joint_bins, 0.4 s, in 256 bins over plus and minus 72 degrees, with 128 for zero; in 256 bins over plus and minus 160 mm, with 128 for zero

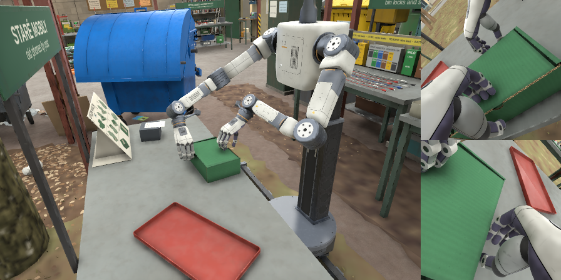R joints 58 13 -65 44 93 -64 -73, 630 -48 860, 0 0 -100, 3 100 0, 23, tips 15 28 125, 21 65 125, 4 66 125, -13 66 122, -27 68 109. L joints 36 20 -77 112 -1 -91 78, 450 -3 889, 9 0 -100, -100 -1 -9, 44, tips 15 -17 124, 21 -76 125, 4 -76 125, -12 -77 122, -28 -79 109. Torso joints 798. Base. Camera 931 1050 1499, -31 -84 -45, -92 38 -6

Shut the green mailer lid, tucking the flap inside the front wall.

131 140 132 149 127 124 142 85 128 124 128 128 132 127 128 132 128 128 133 128 128 132 129 134 135 132 137 140 133 114 86 128 122 128 128 133 128 128 133 127 128 134 128 128 133 128 128 128 128 128
